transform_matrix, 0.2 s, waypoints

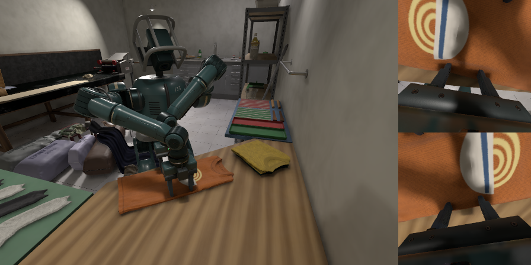R 521 -81 821, 0 1 -100, 5 100 1, 61. L 382 -75 821, 1 0 -100, -6 -100 0, 61. Base. Camera 1012 -235 1300, -81 38 -44, 42 91 -1
right matrix: -0.999 0.047 0.004 0.521 0.047 0.999 0.006 -0.081 -0.004 0.006 -1.000 0.821; gripper: 0.061
left matrix: 0.998 -0.056 0.011 0.382 -0.056 -0.998 0.000 -0.075 0.011 -0.001 -1.000 0.821; gripper: 0.061
base: 0.000 0.000 0.000

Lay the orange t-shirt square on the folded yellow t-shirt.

right matrix: -0.999 0.047 0.004 0.521 0.047 0.999 0.006 -0.081 -0.004 0.006 -1.000 0.819
left matrix: 0.998 -0.056 0.011 0.382 -0.056 -0.998 0.000 -0.075 0.011 -0.001 -1.000 0.819
